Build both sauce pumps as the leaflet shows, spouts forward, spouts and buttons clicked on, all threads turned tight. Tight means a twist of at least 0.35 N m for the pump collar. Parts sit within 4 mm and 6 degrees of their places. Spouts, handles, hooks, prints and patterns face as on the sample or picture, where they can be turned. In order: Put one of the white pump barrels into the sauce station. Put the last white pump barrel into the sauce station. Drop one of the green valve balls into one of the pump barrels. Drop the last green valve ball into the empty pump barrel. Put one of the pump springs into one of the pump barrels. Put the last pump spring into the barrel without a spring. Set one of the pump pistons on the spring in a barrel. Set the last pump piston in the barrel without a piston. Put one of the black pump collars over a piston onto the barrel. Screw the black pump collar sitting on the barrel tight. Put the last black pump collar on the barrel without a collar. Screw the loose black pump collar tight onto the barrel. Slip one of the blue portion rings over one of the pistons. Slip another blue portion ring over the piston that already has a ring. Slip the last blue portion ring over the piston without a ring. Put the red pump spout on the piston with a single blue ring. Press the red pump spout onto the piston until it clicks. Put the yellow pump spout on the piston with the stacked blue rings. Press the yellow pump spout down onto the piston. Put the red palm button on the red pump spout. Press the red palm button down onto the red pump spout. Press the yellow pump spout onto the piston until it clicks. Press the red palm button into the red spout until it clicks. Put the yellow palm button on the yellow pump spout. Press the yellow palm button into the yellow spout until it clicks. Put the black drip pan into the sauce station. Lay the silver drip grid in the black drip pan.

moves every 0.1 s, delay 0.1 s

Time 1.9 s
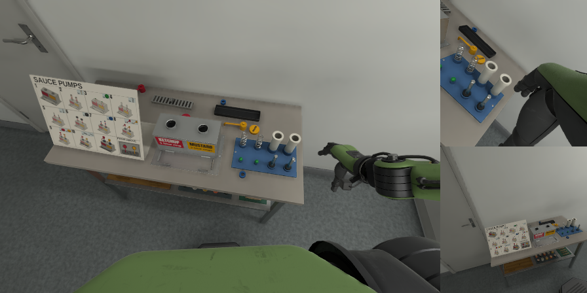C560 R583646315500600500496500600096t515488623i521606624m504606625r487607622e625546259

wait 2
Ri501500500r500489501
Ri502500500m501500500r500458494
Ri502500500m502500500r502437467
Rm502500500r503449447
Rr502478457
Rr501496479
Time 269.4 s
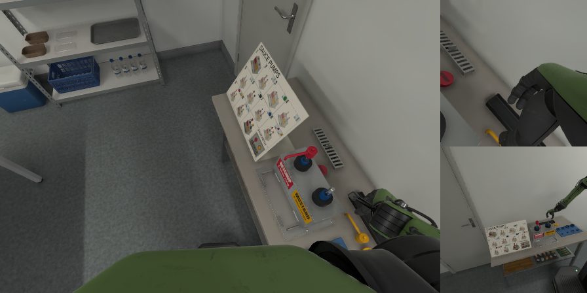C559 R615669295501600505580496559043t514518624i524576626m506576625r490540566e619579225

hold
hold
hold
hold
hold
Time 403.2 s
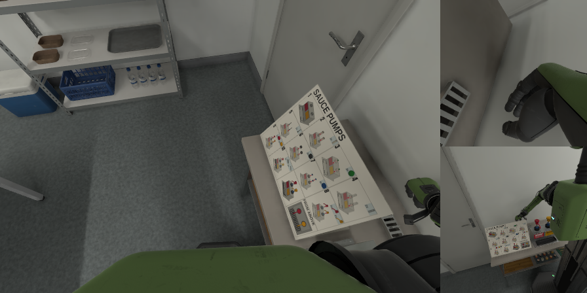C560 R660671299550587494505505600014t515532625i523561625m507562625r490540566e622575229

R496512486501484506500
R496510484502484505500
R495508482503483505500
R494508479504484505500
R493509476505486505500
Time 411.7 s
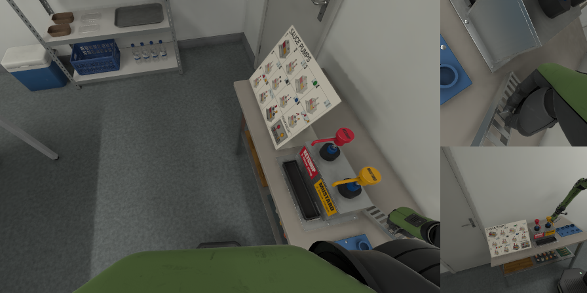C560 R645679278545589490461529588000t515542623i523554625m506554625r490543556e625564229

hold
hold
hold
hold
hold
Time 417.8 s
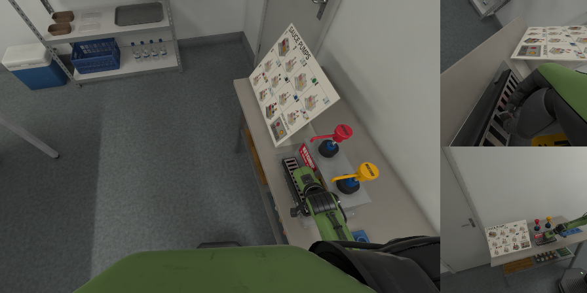C560 R579691322534592518476490596008t515535624i524558625m506559625r490540565e575624221

R497482498500500500500
R492488496500499500500
R490493497500498500500
R491493499
R493494500
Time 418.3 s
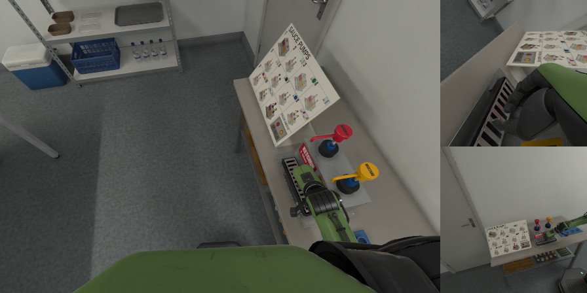C560 R575685321534592519474489596009t515535624i524558625m506559625r490540566e576623219

hold
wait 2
R500500500
R499499500t500495500i500505500m500505500
R492494499501498500500t500487500i500513500m500513500
R482489496501497500500t500480500i500521500m500521500
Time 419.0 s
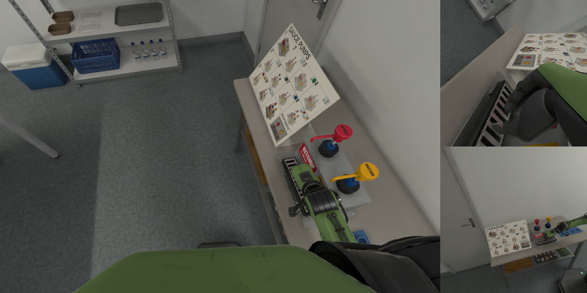C560 R573683321533592520473489596019t515530624i524564625m506564625r490540566e575623218

R471483493500496500500t500480500i500521500m500521500
R463479492500495500500t500486500
R460477491500494500500m500506500
R463478491500495501500
R471482492501496501500
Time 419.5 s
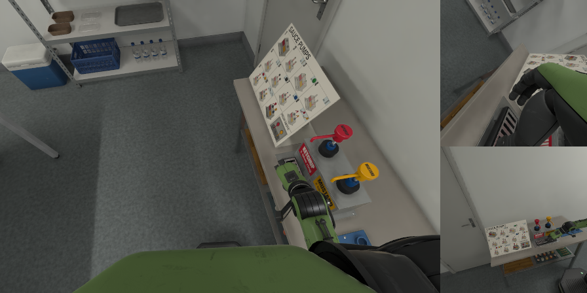C560 R555672317531592523464489593060t515509624i524584625m506584625r490540566e562626212

R480486495
R490493498500499500500
R497498499
R499500500500500500500
hold
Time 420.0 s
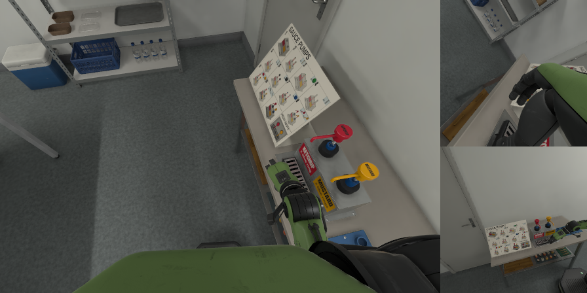C560 R550668316530592524462488592060t515509624i524584625m506584625r490540566e556626210

hold
hold
hold
hold
hold
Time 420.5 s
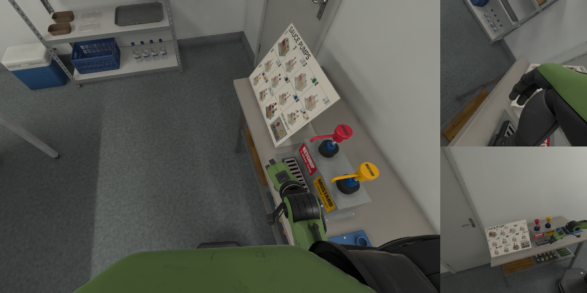C560 R550668316530592524462488592060t515509624i524584625m506584625r490540566e556626210

hold
hold
hold
hold
hold
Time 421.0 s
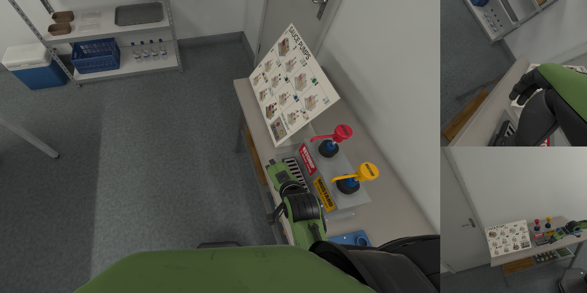C560 R550668316530592524462488592060t515509624i524584625m506584625r490540566e556626210

done
